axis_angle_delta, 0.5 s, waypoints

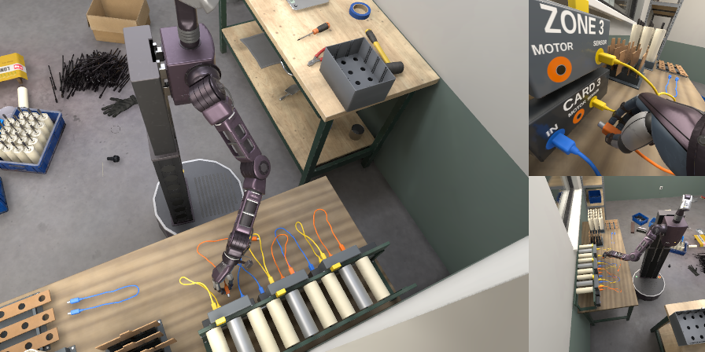R 14 -666 819, 12 -48 -87, -97 -23 0, 10, tips 12 28 104, 20 52 104, 4 49 105, -9 36 47, -18 35 43. Base. Camera -44 -975 2232, 19 45 -87, 96 -27 8

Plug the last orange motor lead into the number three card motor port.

position: 0.2 -3.0 -0.8; rotation: -0.43 0.03 0.90 0.8; gripper: 0.0; thumb: 0.1 1.3 -0.4; index: -0.1 -0.6 -0.2; middle: 0.1 -0.8 -0.4; ring: 0.0 -0.1 0.0; little: 0.0 0.0 0.0
base: 0.0 0.0 0.0
